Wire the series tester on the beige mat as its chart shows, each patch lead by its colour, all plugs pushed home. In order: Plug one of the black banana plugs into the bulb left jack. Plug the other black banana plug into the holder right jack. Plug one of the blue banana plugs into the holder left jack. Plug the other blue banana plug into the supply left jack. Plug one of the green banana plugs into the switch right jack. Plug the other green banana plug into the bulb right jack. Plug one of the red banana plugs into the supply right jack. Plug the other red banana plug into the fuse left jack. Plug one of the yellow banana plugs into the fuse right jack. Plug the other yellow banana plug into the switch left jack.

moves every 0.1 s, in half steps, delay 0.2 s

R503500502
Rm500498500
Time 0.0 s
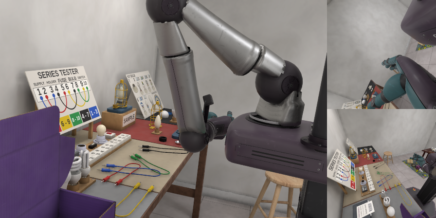C511 R547552519484489598598508517096t515488623i521606624m504606625r487607622l472604602e502477448

Ri498500500m500481499r500489501l500498501
Ri496500500m500456485r500458494l502476507
Ri495500500m502446462r502437467l506446496
Rm502460457r503451448l507440468
Ri498500500m502484470l505463455
Rl501490466
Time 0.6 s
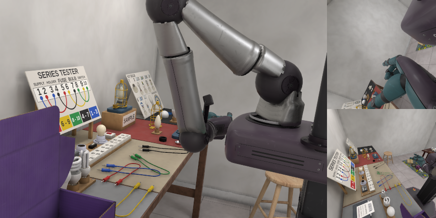C511 R547552519484489598598508517076t515488623i517605624m505552598r489549601l476561605e502477448

Rm500499494l500500486
Rt500501500i500499500m500500496r500500495l500501494
R503498499t500512501i500489501m500500497
R503496499t500515501i500487501
Rt500513499i500485495
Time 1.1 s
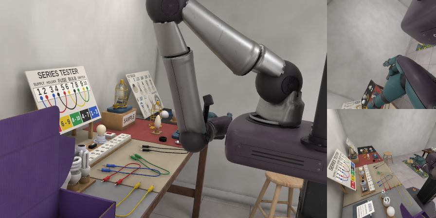C511 R547552519484489598598508517070t515489623i515604624m506544575r490540568l479539561e502477448

Rt500511493i500486487
Rt501513484i501487483
Rt501510485i501490489
Rt501510489i501490495
Rt501510496i501490499
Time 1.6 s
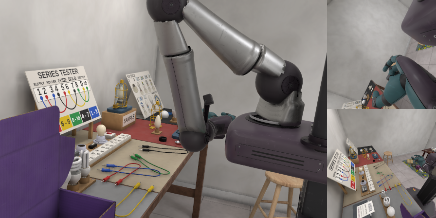C511 R547552519484489598598508517032t516513613i516578610m506544575r490540566l479539560e503477448

Rt501513499i501495500
R503498502i501495500
R505498503t499498499i500498499m500500499
Rt500503497i502490496m500500497r500501498l500501498
Rt500499500i500498500m500499500r500501500l501500500
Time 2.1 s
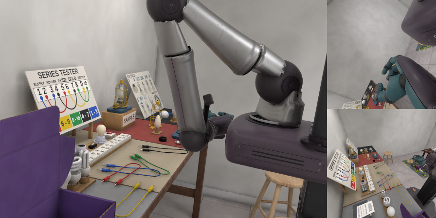C511 R547552519484489598598508517012t517529607i518567608m506544574r490540566l479539560e503477448

Rt500502501m500500501
Rt500501500i499500501
Rt501509497i501492497m500500498r500500497l500500498
Rt501501500i500501500m500500501r500499500l499500500 B500499500
Rm500500501r500500501 B502495501
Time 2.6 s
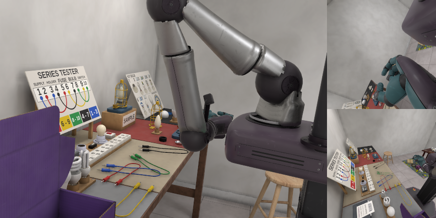C511 R548552519484489598598508517009t517529606i518563607m506543574r490541566l479539560e503476448

Rt500496502i499505502l500500501 B504486503
B508476505
B511466506
B514457508
B516450509
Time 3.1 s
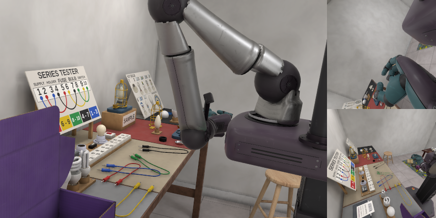C511 R548552525483489598598508518009t518529606i518564608m506543574r490540566l479539560e503476453

B517444511
B519440512
B521436512
B522434512
B521433513
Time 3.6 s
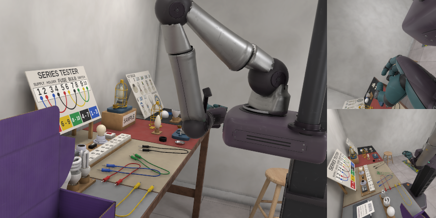C511 R548552553479489597597508522010t518529607i518564608m506543574r490540566l479539560e506476477

B521433513
B520435512
B519439512
B518445511
B516452509
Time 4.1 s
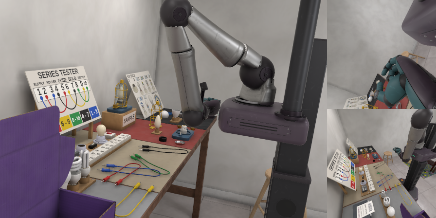C511 R547552588475490596596508526010t518529607i518564608m506543574r490540566l479539560e509476510

B513459508
B510467507
B508476505
B505485502
hold
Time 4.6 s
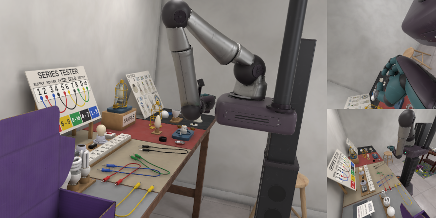C511 R546552610472490595595508529010t518529607i518564608m506543574r490540566l479539560e510476532

hold
hold
hold
hold
hold
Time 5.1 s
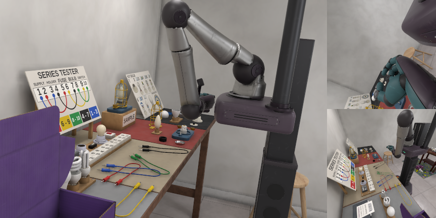C511 R546552612472489595595508529010t518529607i518564608m506543574r490540566l479539560e510476536

hold
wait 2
R503504502499502504500
R505510504496506515500
R508520503492510529500
R508532503489516545500e510476510
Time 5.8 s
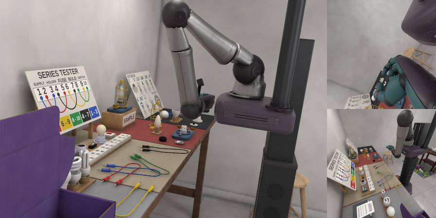C511 R546552612472489596595509529010t518529607i518564608m506543574r490540566l479539560e510476536

R503546502487524561500e513470513
R496558499484530574500e518462519
R483568496482538590500e522454527
R466576491482544603500e526448531
R442580487479552616500e532442533
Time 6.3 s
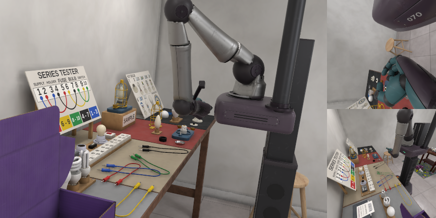C511 R546561612492491599586549511010t518529607i518564608m506543574r490540566l479539560e512472539

R414580483479558626500e538440536
R388570480478568633500e543438539
R364554478477580641500e546438542
R351532481474594645500e549440544
R352512484474612645500
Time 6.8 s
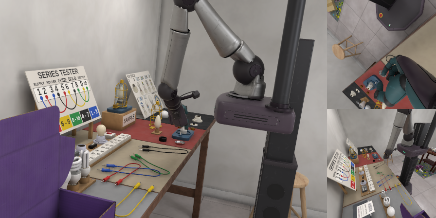C511 R531579608534519592509597477010t518529607i518564608m506543574r490540566l479539560e519460546

R373494493470630637500
R402484501467642625500
R433478513465646611500
R460476524468642595500
R478474537471634584500
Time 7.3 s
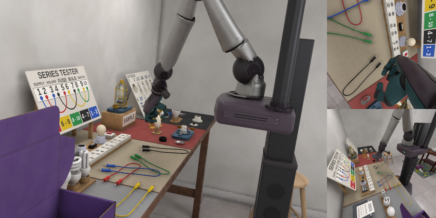C511 R503583603545581538411546508010t518529607i518564608m506543574r490540566l479539560e528449555

R488470550476624575500
R498466560479614568500
R507464562484602562500
R514466560488588554500e510494513
R518470555492574545500
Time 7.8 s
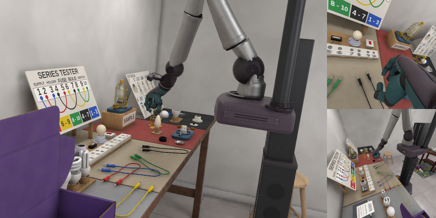C511 R496578611499600493443505582010t518529607i518564608m506543574r490540566l479539560e533445562

R518474548494558536500
R517480537497542526500
R513488523499526517500
R508494509499512507500
hold
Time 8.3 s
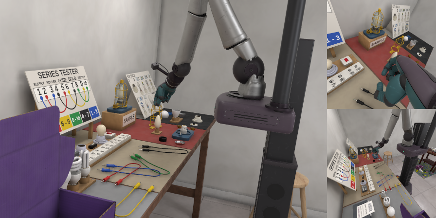C511 R498571622466594496488500599010t518529607i518564608m506543574r490540566l479539560e535443565

hold
hold
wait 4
R501518498
R503538500
R503566500
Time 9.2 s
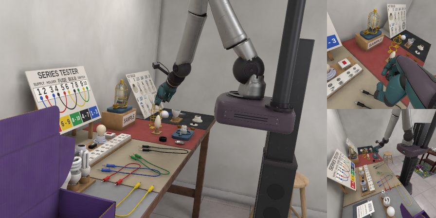C511 R498571623464593497491500600010t518529607i518564608m506543574r490540566l479539560e535443565

R502586501
R502604501
R502614501
R503612500
R504602498e429604531
